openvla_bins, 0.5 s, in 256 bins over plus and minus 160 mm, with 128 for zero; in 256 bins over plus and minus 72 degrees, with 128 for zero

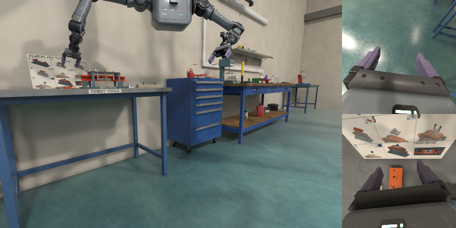R -770 -373 1294, -47 76 45, 59 -10 80, 90. L 281 -328 1012, -47 71 -52, -73 2 68, 94. Base. Camera 869, -1 -99 -16

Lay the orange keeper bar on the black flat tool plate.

135 180 105 130 138 129 244 128 128 128 128 128 128 255 128 128 128
